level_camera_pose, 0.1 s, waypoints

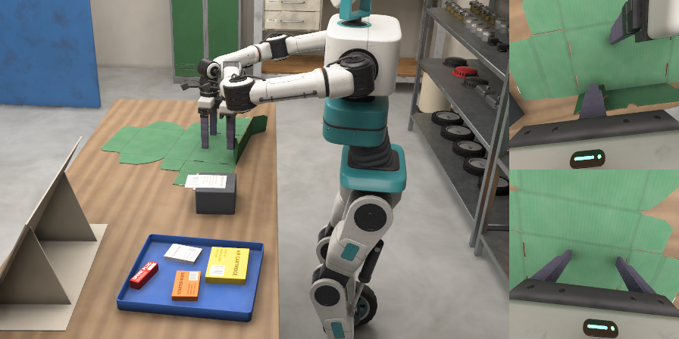R -149 853 1937, -1 100 0, 17 0 98, 110. L -67 817 1799, 0 100 0, 19 0 98, 0. Base. Camera 868, 1 45 89, 100 -2 0
R463713734499600500517500598110 L483704700500600500519500598000 B500500500

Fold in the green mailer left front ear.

R464717734500600500519500598110 L479704696500600500519500598000
